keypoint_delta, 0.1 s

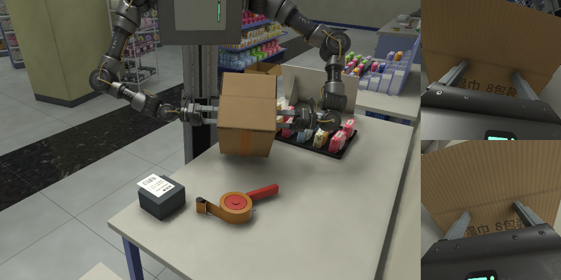R 34 508 1091, 99 0 -13, -8 -78 -62, 99. L 263 508 1064, -99 0 13, 8 78 62, 99. Base. Camera 1494, 0 49 87, 100 0 0

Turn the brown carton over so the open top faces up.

R504499499502482514499517489 L495500499502482512499516489 B500500500
